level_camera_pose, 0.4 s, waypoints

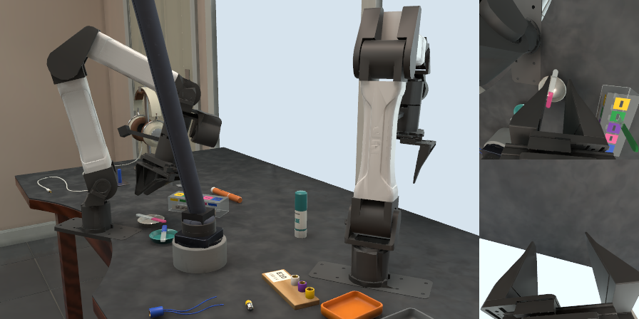R 318 281 1030, -6 100 -2, -89 -5 45, 75. L -228 333 1126, -31 95 -7, 54 23 81, 26. Camera 1204, 0 23 97, 100 2 0
R580570507494600498411495545075 L443583532469595493554523581026

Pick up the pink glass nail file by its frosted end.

L439592530479597488553521582026
